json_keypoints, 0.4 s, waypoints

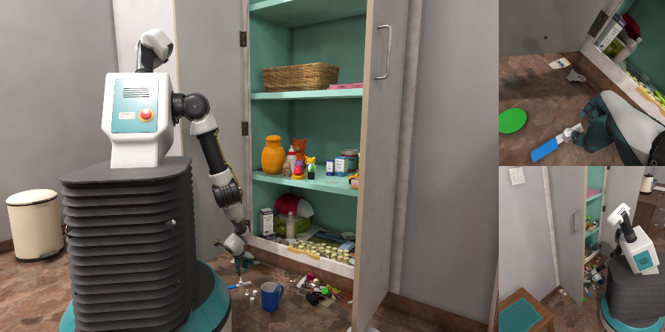R 376 -350 68, 5 3 -100, 83 -55 3, 16, tips 15 25 124, 15 69 125, 6 43 75, -10 40 66, -21 39 59. Camera -1030 -253 860, 98 -10 -19, -11 -99 -2
{"arm": {"points": [369.9, -353.2, 187.4, 360.8, -339.8, 67.1, 390.9, -359.9, 68.1], "thumb": [14.8, 24.9, 123.9], "index": [15.1, 68.7, 124.9], "middle": [6.1, 43.5, 74.6], "ring": [-10.1, 40.3, 66.4], "little": [-21.0, 39.3, 59.2]}}

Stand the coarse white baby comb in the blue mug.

{"arm": {"points": [370.7, -351.8, 175.5, 359.1, -339.8, 55.6, 384.7, -356.8, 55.4], "thumb": [14.8, 28.9, 123.9], "index": [15.1, 65.7, 124.9], "middle": [5.9, 43.3, 74.1], "ring": [-10.3, 39.8, 65.8], "little": [-20.5, 39.2, 59.8]}}
